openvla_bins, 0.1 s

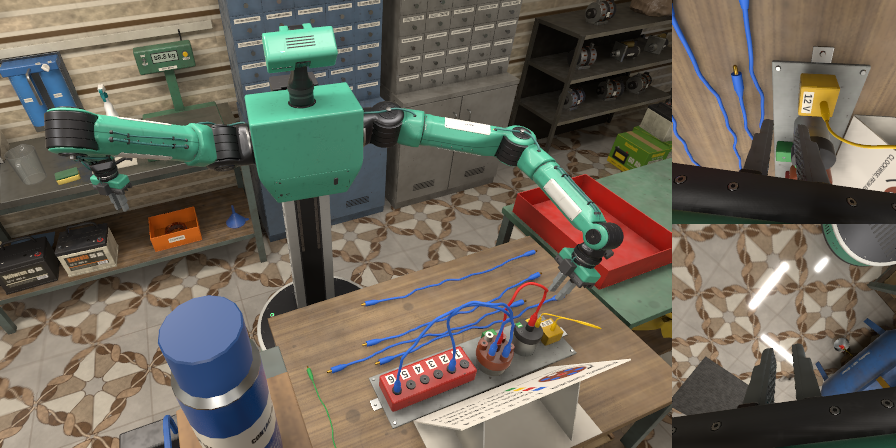R -711 -58 1471, 4 76 65, 96 16 -25, 17. L 626 192 1257, -28 77 57, 21 63 -75, 22. Base. Camera 1128, -3 -76 -65

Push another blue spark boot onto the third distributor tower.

128 128 128 128 128 128 40 128 128 128 128 128 128 51 131 108 135
